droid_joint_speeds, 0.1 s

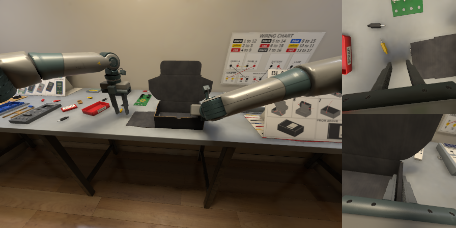R joints 122 32 -123 124 44 -72 111, 696 -159 29, 83 -6 -55, -7 -100 -1, 16. L joints 118 34 -113 78 -67 88 -146, 690 274 35, 0 0 -100, -8 -100 0, 45. Torso joints 466. Base. Head 0 32. Camera 143 1 364, 85 0 -53, 0 -100 0

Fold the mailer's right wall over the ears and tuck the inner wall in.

[0.03, 0.01, 0.02, -0.02, 0.10, 0.08, -0.08, 0.93, 0.01, 0.00, 0.00, 0.02, 0.01, 0.01, 0.02, 0.65, 0.001, 0.000, 0.000, 0.00, 0.00, 0.00]
